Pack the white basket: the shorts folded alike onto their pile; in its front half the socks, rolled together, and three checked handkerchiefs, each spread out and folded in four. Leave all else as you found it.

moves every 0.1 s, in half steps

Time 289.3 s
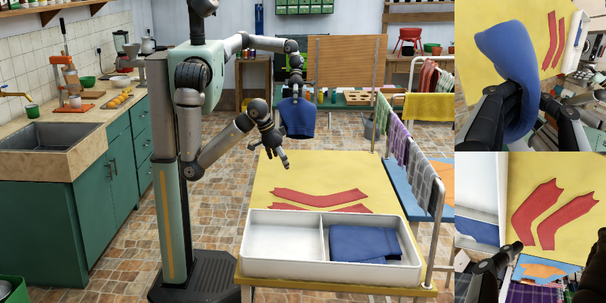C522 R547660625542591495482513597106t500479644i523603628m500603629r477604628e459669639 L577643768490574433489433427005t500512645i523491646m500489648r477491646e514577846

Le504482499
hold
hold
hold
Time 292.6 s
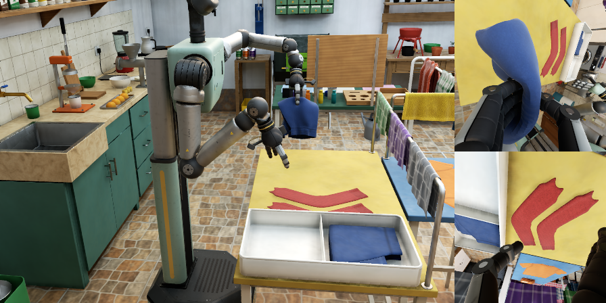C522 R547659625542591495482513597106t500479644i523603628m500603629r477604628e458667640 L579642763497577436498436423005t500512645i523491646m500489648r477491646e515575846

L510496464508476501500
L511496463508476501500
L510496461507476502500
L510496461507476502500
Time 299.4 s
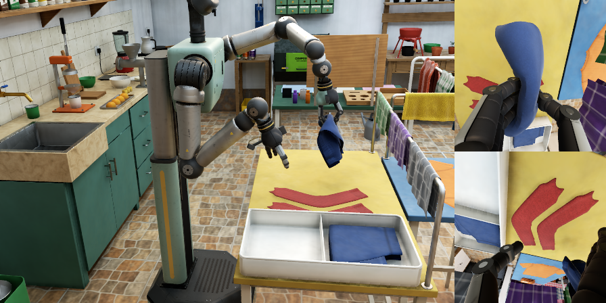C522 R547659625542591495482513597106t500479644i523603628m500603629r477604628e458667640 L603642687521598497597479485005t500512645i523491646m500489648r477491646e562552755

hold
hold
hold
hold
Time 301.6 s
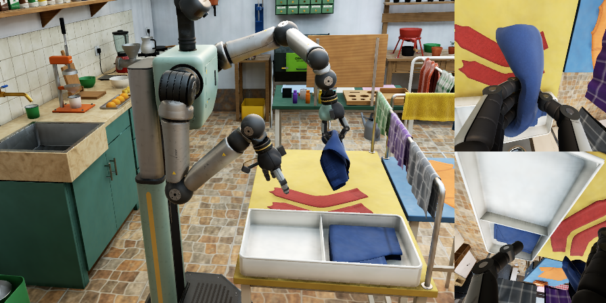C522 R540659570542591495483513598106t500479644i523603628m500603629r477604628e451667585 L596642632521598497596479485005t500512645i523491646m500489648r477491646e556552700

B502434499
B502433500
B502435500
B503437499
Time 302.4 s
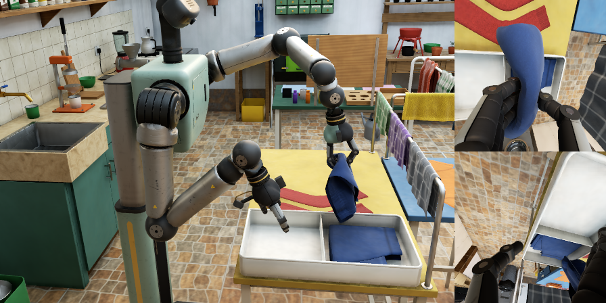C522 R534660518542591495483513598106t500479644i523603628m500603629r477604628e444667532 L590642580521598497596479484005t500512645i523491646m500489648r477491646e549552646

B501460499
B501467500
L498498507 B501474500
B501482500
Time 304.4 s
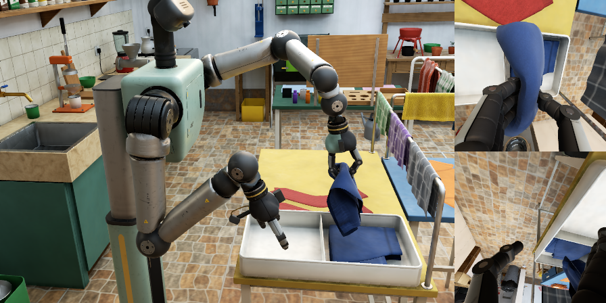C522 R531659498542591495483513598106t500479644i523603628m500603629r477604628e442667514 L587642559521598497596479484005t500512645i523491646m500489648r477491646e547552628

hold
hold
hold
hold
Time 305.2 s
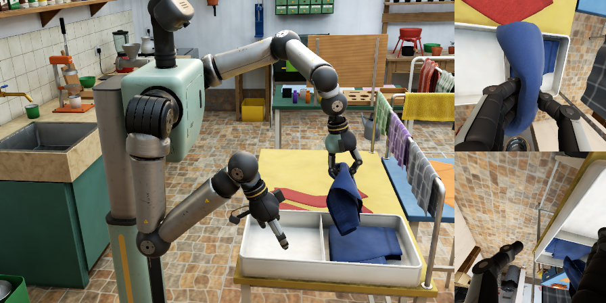C522 R531659498542591495483513598106t500479644i523603628m500603629r477604628e442667514 L587642559521598497596479484005t500512645i523491646m500489648r477491646e547552628

hold
hold
hold
hold
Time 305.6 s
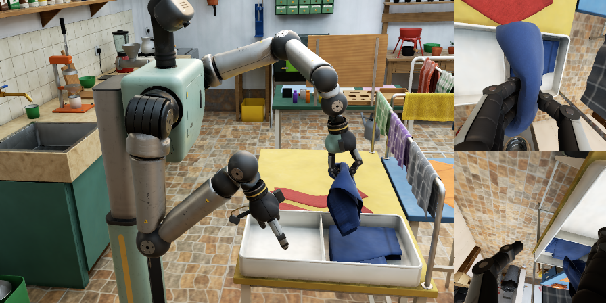C522 R531659498542591495483513598106t500479644i523603628m500603629r477604628e442667514 L587642559521598497596479484005t500512645i523491646m500489648r477491646e547552628

hold
hold
hold
hold
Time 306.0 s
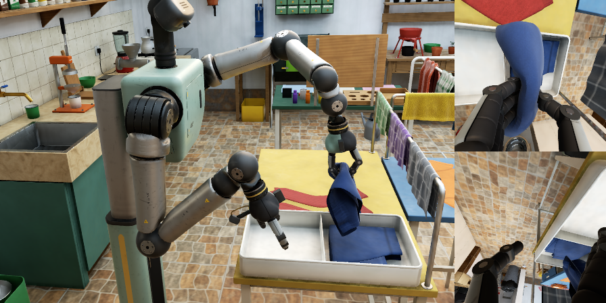C522 R531659498542591495483513598106t500479644i523603628m500603629r477604628e442667514 L587642559521598497596479484005t500512645i523491646m500489648r477491646e547552628

hold
hold
hold
hold
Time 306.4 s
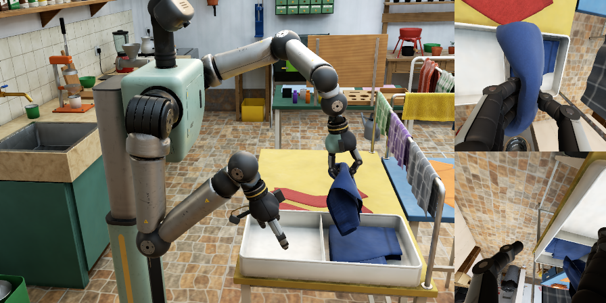C522 R531659498542591495483513598106t500479644i523603628m500603629r477604628e442667514 L587642559521598497596479484005t500512645i523491646m500489648r477491646e547552628

hold
hold
hold
hold
hold
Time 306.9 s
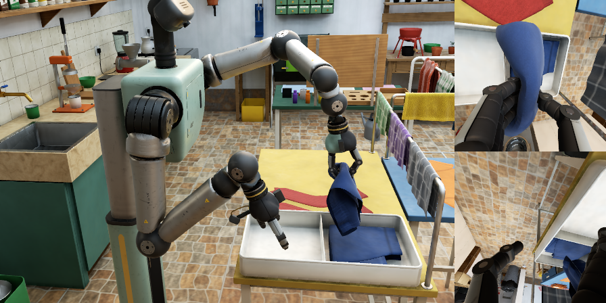C522 R531659498542591495483513598106t500479644i523603628m500603629r477604628e442667514 L587642559521598497596479484005t500512645i523491646m500489648r477491646e547552628

hold
L513498497
L529498495
L533498494
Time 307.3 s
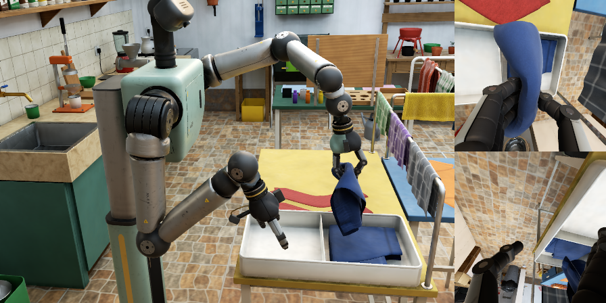C522 R531659498542591495483513598106t500479644i523603628m500603629r477604628e442667514 L591642558521598497596479484005t500512645i523491646m500489648r477491646e547553626

L532500495
L532500495499500498500
L531500493
L530500496
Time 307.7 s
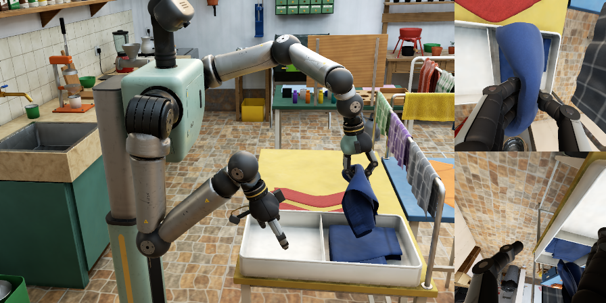C522 R531659498542591495483513598106t500479644i523603628m500603629r477604628e442667514 L599643557521598497596479484005t500512645i523491646m500489648r477491646e547555622

L527502496500500497500
L529502495
L529502495
L529502497499498498500
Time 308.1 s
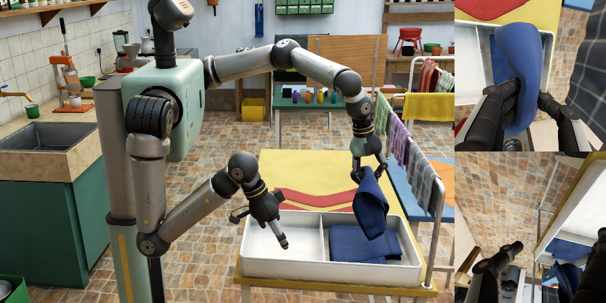C522 R531659498542591495483513598106t500479644i523603628m500603629r477604628e442667514 L606644555522598497596478484005t500512645i523491646m500489648r477491646e546558616

L526504497
L524506498
L523508500500500497500
L524510498499500496500
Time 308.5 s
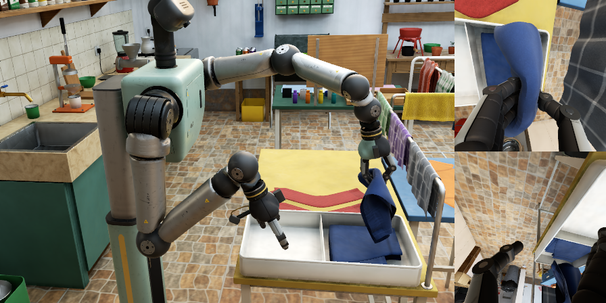C522 R531659498542591495483513598106t500479644i523603628m500603629r477604628e442667514 L612646554523597497596477485005t500512645i523491646m500489648r477491646e545561611

L524514498
L523518500
L522520498500500497500
L519522498499500496500
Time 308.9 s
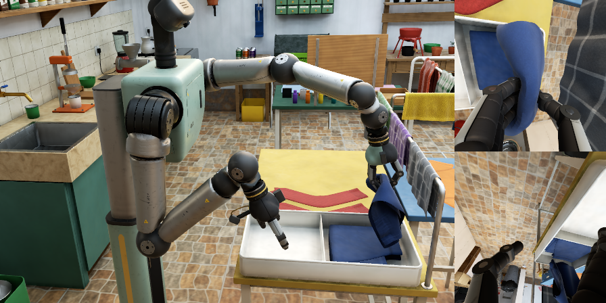C522 R531659498542591495483513598106t500479644i523603628m500603629r477604628e442667514 L618651553524597496596476485005t500512645i523491646m500489648r477491646e544567604

L520524499
L520528502
L517524499500500497500
L508512501
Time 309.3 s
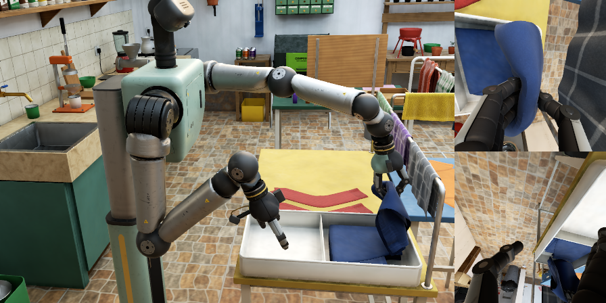C522 R531659498542591495483513598106t500479644i523603628m500603629r477604628e442667514 L622657552525597496596475485005t500512645i523491646m500489648r477491646e541576597

hold
L497496505499500498500
hold
hold
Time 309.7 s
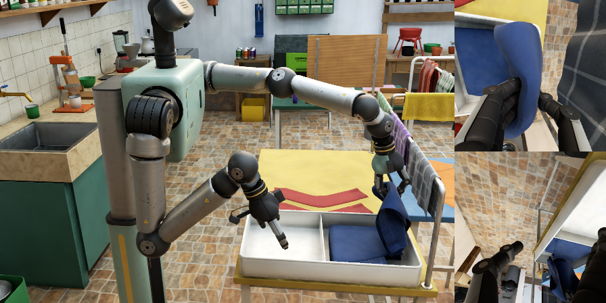C522 R531659498542591495483513598106t500479644i523603628m500603629r477604628e442667514 L623657552526597496595474485005t500512645i523491646m500489648r477491646e541577596

hold
hold
hold
L494498505
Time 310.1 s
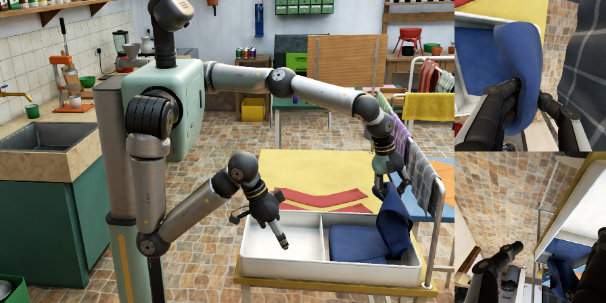C522 R531659498542591495483513598106t500479644i523603628m500603629r477604628e442667514 L623657552526597496595474485005t500512645i523491646m500489648r477491646e541577596

L493498508
L493496508
hold
L494496505
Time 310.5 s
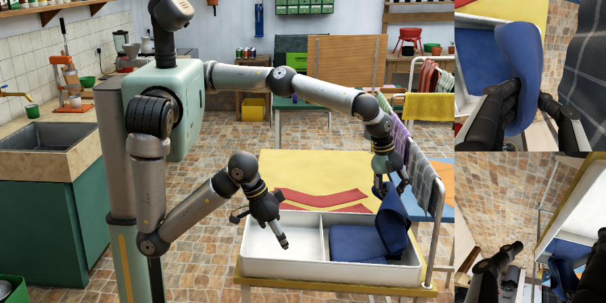C522 R531659498542591495483513598106t500479644i523603628m500603629r477604628e442667514 L623657553526597496595474485005t500512645i523491646m500489648r477491646e541576598

hold
hold
hold
hold
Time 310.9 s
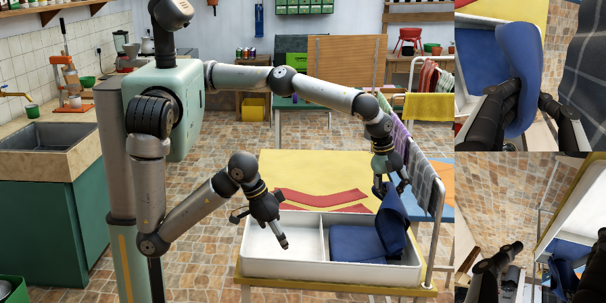C522 R531659498542591495483513598106t500479644i523603628m500603629r477604628e442667514 L622657553526597496595474485005t500512645i523491646m500489648r477491646e542576598

hold
hold
hold
hold
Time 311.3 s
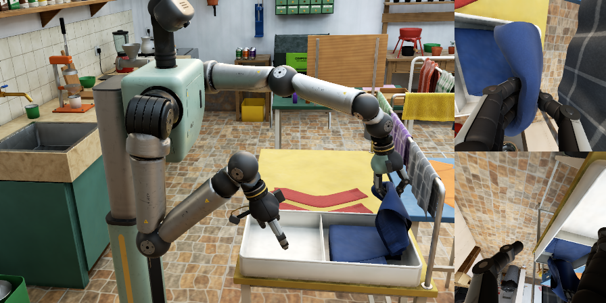C522 R531659498542591495483513598106t500479644i523603628m500603629r477604628e442667514 L622657553526597496595474485005t500512645i523491646m500489648r477491646e542576598

hold
hold
hold
hold
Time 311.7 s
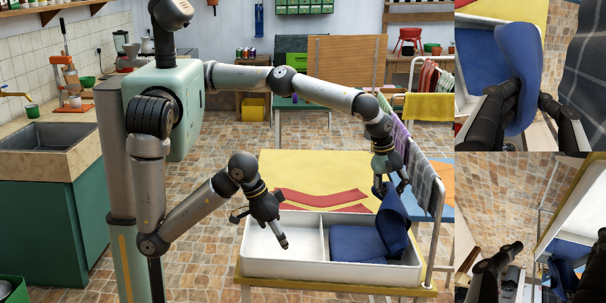C522 R531659498542591495483513598106t500479644i523603628m500603629r477604628e442667514 L622657553526597496595474485005t500512645i523491646m500489648r477491646e542576598

hold
hold
hold
hold
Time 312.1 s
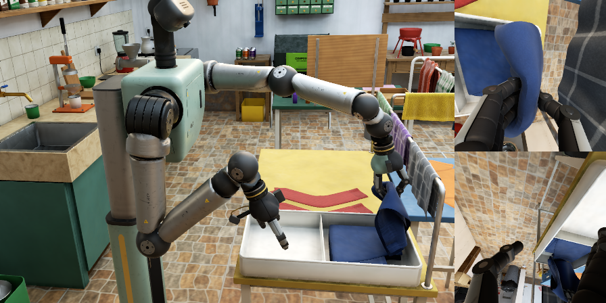C522 R531659498542591495483513598106t500479644i523603628m500603629r477604628e442667514 L622657553526597496595474485005t500512645i523491646m500489648r477491646e542576598

hold
hold
hold
hold
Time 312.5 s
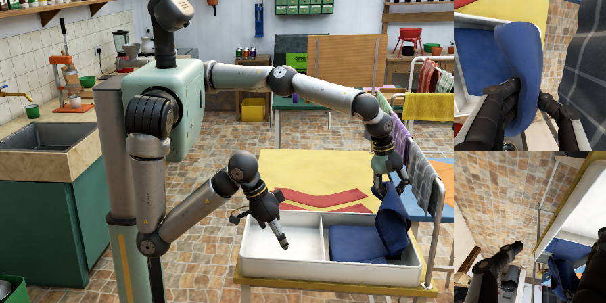C522 R531659498542591495483513598106t500479644i523603628m500603629r477604628e442667514 L622657553526597496595474485005t500512645i523491646m500489648r477491646e542576598

hold
hold
hold
hold
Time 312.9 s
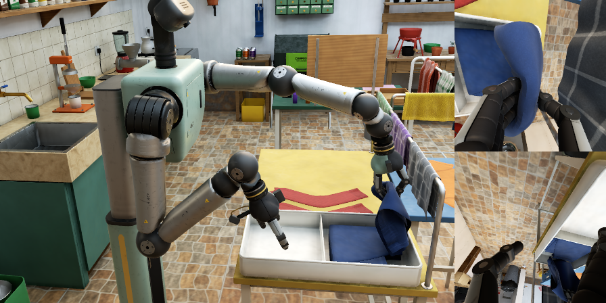C522 R531659498542591495483513598106t500479644i523603628m500603629r477604628e442667514 L622657553526597496595474485005t500512645i523491646m500489648r477491646e542576598

hold
hold
hold
hold
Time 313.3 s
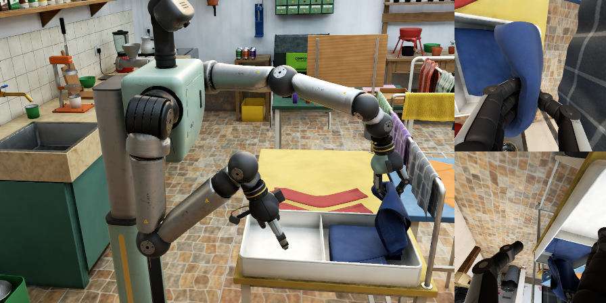C522 R531659498542591495483513598106t500479644i523603628m500603629r477604628e442667514 L622657553526597496595474485005t500512645i523491646m500489648r477491646e542576598

hold
hold
hold
L495508504
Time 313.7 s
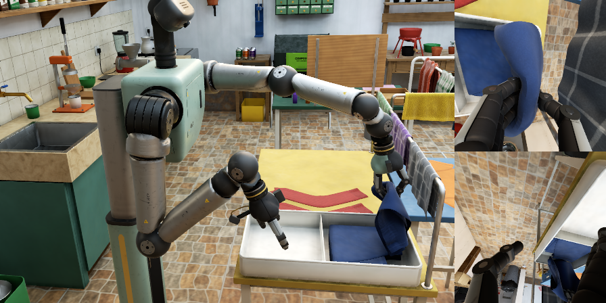C522 R531659498542591495483513598106t500479644i523603628m500603629r477604628e442667514 L622657553526597496595474485005t500512645i523491646m500489648r477491646e542576598

L495518504500500497500
L493520503499500496500
L494518505498500494500
L494516505498500494500
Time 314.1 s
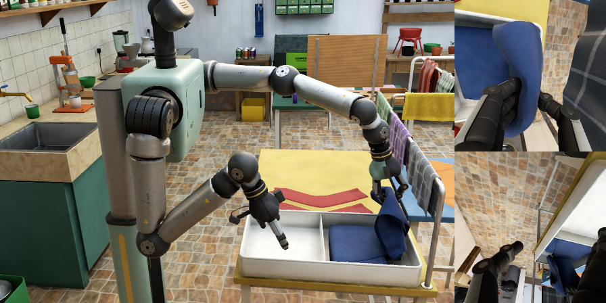C522 R531659498542591495483513598106t500479644i523603628m500603629r477604628e442667514 L622662553529596495594471485005t500512645i523491646m500489648r477491646e543576602

L493516503499500496500
L490516503499500493500
L488516504500500490500
L487512506497500490500
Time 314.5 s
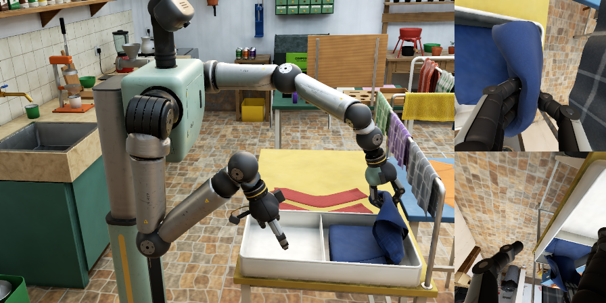C522 R531659497542591495483513598106t500479644i523603628m500603629r477604628e442667514 L621666553535594495592465485005t500512645i523491646m500489648r477491646e546576608

L481512505497500490500
L478512505497500490500
L478512505497500490500
L478510508500500490500
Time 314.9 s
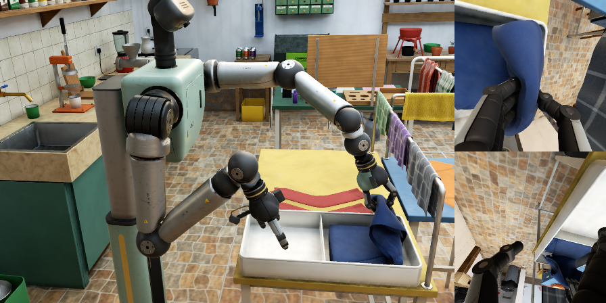C522 R531659498542591495483513598106t500479644i523603628m500603629r477604628e442667514 L617669554542590493589457486005t500512645i523491646m500489648r477491646e549575616

L477510506500500490500
L478510505497500490500
L480512503497500490500
L481510505498500491500
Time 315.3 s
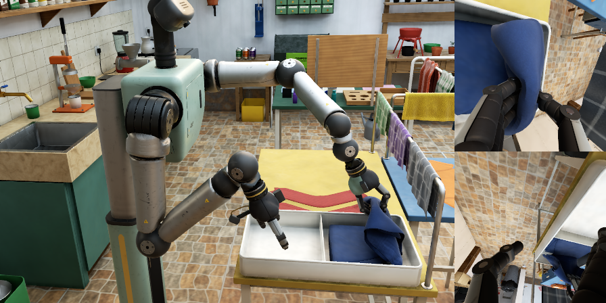C522 R531659498542591495483513598106t500479644i523603628m500603629r477604628e442667514 L613672554549587492586451487005t500512645i523491646m500489648r477491646e550575620

L481510505498500491500
L479510506498500491500
L478512505500500490500
L478510505500500490500
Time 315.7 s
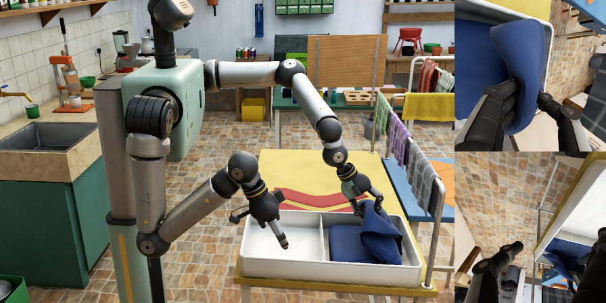C522 R531659498542591495483513598106t500479644i523603628m500603629r477604628e442667514 L609674555555583492582444487005t500512645i523491646m500489648r477491646e550576623

L478510505498500491500
L481510505498500491500
L481510505498500491500
L480508503497500490500
